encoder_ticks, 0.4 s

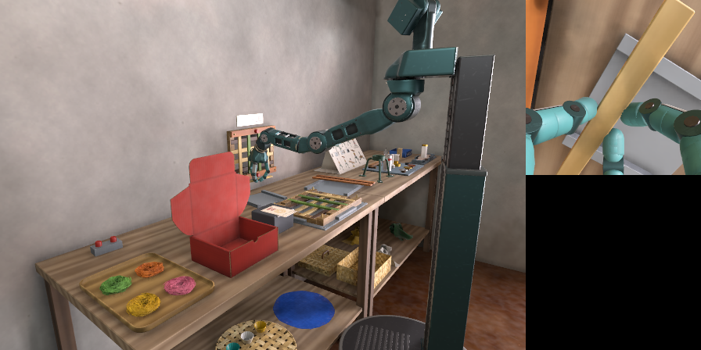R joints 13 59 41 -12 -55 -164, 725 -173 89, 9 -5 -99, -89 45 -11, 20, tips 0 -24 152, 13 8 150, -13 8 150. Torso joints 610. Base. Camera 32 1280 492, 40 -89 -23, -91 -41 -3
2197,2724,2511,1911,1418,188,20,0,-24,152,13,8,150,-13,8,150,610,0,0,2048

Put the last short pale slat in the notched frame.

2197,2725,2495,1910,1431,191,5,0,-15,149,8,5,147,-8,5,147,622,0,0,2048
